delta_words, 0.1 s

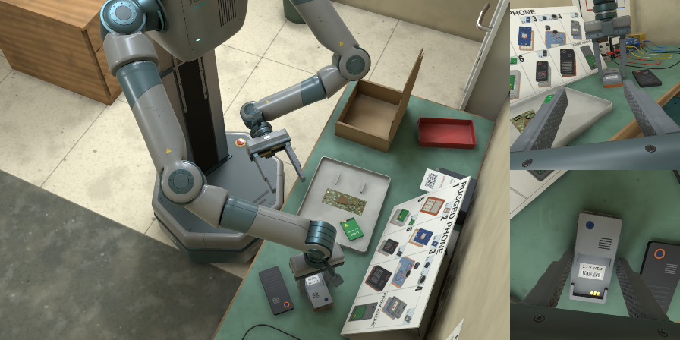R 101 1407 578, 0 100 0, -95 0 -32, 63. L 39 1338 858, 38 6 -92, -92 0 -38, 80. Camera 1428, -3 83 56, 100 4 0

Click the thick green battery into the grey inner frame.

R up 8 away 1 tipaway 0 L right 0
